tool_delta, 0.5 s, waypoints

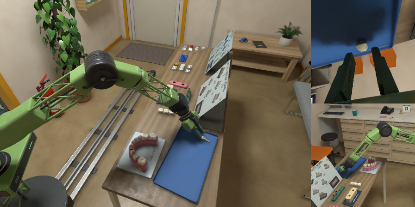R 270 880 688, 61 68 -41, 56 0 83, 30. Base. Camera 913, 0 68 74, 100 0 0

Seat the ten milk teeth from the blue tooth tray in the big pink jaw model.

R509500515499500499500 B500500500
